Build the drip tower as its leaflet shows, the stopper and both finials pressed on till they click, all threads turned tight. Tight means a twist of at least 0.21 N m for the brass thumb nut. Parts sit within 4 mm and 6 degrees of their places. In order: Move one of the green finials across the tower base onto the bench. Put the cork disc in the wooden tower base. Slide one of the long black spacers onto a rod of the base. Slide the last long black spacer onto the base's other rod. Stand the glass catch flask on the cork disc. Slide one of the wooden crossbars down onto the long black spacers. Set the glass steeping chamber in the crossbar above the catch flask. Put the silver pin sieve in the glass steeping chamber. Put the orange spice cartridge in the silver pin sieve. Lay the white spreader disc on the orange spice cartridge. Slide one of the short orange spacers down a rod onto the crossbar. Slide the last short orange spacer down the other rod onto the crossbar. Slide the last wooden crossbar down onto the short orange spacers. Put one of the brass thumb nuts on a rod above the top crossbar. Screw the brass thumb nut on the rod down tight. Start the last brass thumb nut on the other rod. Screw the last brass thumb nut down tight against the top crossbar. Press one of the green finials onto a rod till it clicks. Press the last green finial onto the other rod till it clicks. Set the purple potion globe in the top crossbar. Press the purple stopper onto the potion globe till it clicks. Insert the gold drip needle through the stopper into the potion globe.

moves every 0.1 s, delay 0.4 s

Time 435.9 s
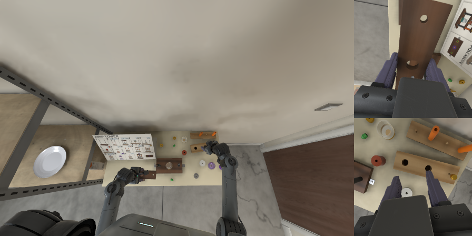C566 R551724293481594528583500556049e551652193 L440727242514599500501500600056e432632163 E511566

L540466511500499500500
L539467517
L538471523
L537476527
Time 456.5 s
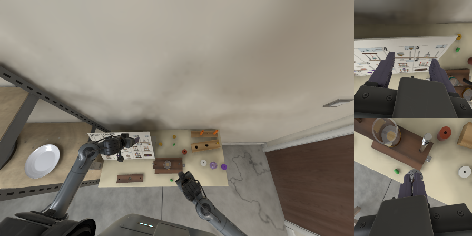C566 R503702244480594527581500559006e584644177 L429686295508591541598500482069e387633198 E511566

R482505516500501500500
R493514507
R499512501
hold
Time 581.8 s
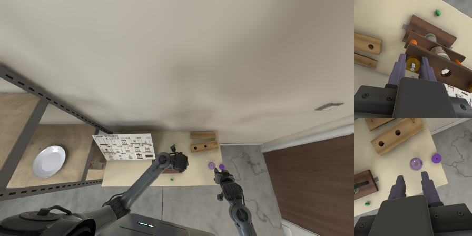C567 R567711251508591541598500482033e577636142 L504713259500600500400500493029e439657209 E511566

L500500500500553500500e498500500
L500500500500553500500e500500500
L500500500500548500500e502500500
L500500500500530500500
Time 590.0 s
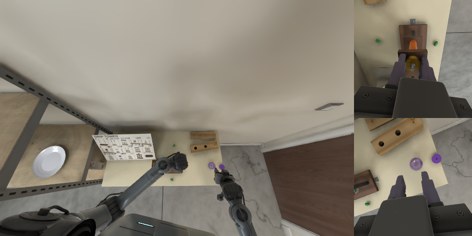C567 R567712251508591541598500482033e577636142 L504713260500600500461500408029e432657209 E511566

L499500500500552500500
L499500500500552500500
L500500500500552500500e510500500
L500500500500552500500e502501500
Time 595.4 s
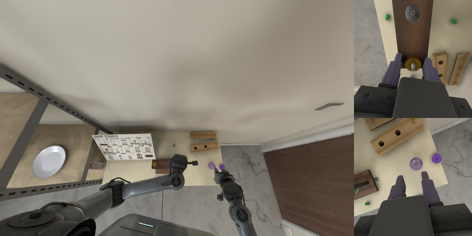C567 R567711251508591541598500482033e577636142 L504713259501600500508500600042e430657226 E511566

hold
hold
L500500501500500500460
L501500501500500500460
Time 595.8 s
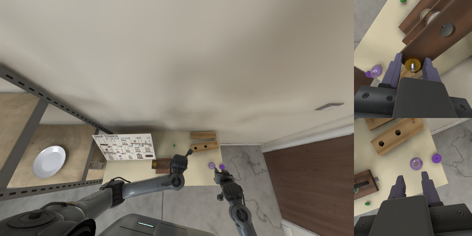C567 R567712251508591541598500482033e577636142 L504713259500600501440500580042e430656227 E511566

L500500500500500500460
L500500500500500500464
hold
hold
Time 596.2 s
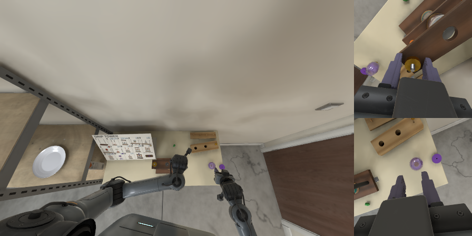C567 R567712251508591541598500482033e577636142 L504713260500600501436500577042e431656227 E511566

L500500499500512500500
L500500499500533500500
L500500499500548500500
L500500499500552500500
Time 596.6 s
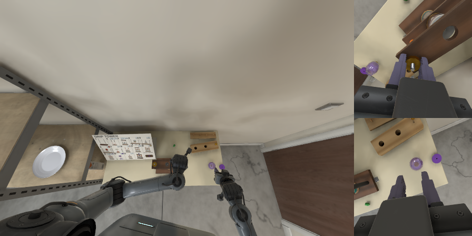C567 R567712251508591541598500482033e577636142 L504713260500600501436500577027e431656227 E511566

L500500499500552500500
L500500499500553500500
L500500499500553500500
L500500499500553500500
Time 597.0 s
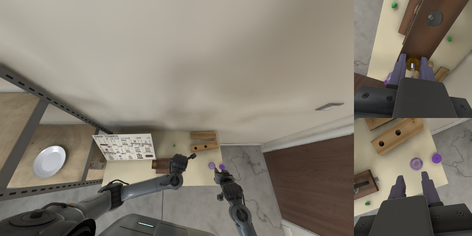C567 R567712251508591541598500482033e577636142 L504713260501600500493500600027e429657222 E511566

L500500499500552500500
L499500499500552500500
L499500499500552500500
L499500499500553500500
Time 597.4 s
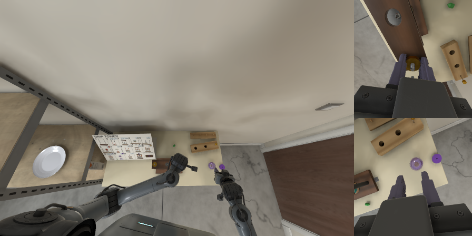C567 R567712251508591541598500482033e577636142 L504713260501600500559500581027e427657219 E511566

L499500499500552500500
L499500499500552500500
L499500499500552500500
L499500499500552500500
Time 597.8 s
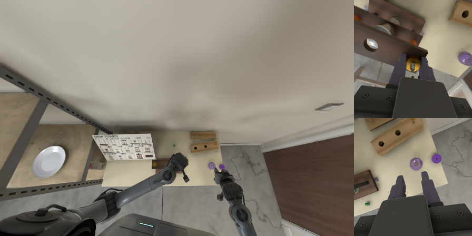C567 R567711251508591541598500482033e577636142 L504713260501600499599500514027e426657215 E511566

L499500499500552500500
L499500499500552500500
L499500499500553500500
L499500500500553500500
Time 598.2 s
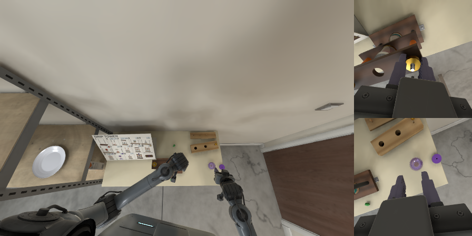C567 R567712251508591541598500482033e577636142 L504713260500600499573499431027e427657211 E511566

L499500500500552500500
L499500500500552500500
L499500500500552500500
L499500500500552500500
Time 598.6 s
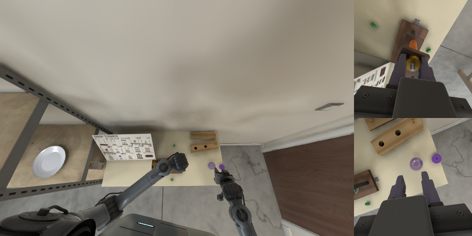C567 R567711251508591541598500482033e577636142 L504713260500600499511500401027e429657210 E511566

L499500500500552500500
L499500500500552500500
L499500500500552500500e515500500
L500500500500552500500
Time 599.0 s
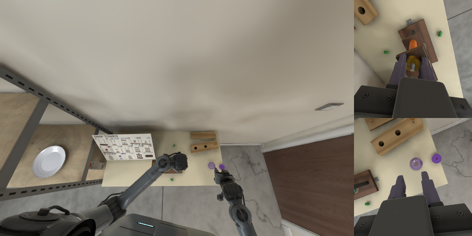C567 R567711251508591541598500482033e577636142 L504714260499600500437500423027e432657210 E511566

L500500500500541500500
L500500500500521500500
hold
hold
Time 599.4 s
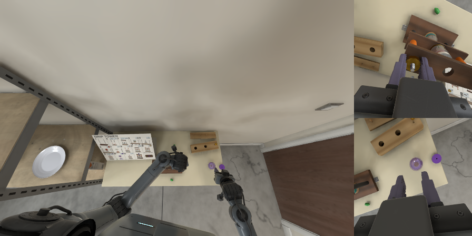C567 R567711251508591541598500482033e577636142 L504713260500600500400500490027e437657209 E511566

L500500500500523500500e500500500
L500500500500545500500e500500500
L500500500500553500500e500500500
L500500500500549500500e499500500
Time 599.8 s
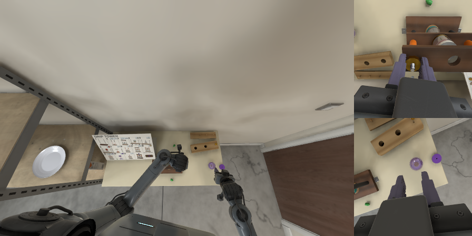C567 R567711251508591541598500482033e577636142 L504713260500600501401500517028e440657210 E511566

L500500500500531500500
hold
hold
hold
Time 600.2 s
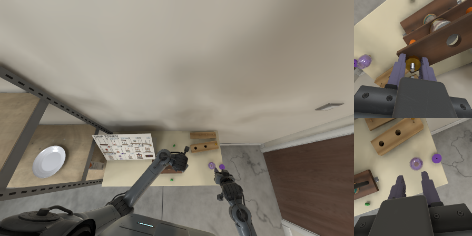C567 R567711251508591541598500482033e577636142 L504713260500600500435500576028e440657210 E511566

L500500500500501500515
hold
hold
hold
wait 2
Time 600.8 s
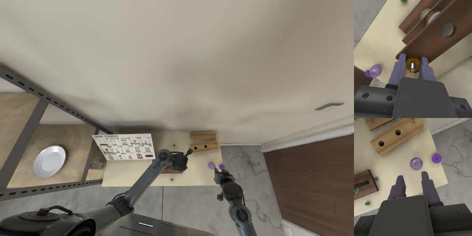C567 R567712251508591541598500482033e577636142 L504713260500600500442500582028e440657210 E511566

L500493500
L500481500e513497481
L499476496500496500494
L496480491500488501500
